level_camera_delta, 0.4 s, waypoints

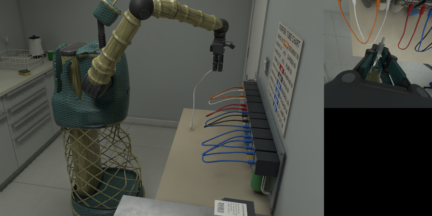R 323 482 1624, 1 100 -1, -35 -1 -94, 13. Base. Camera 1688, 0 41 91, 100 0 0

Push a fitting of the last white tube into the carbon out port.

R509470506500481500487 B500500500
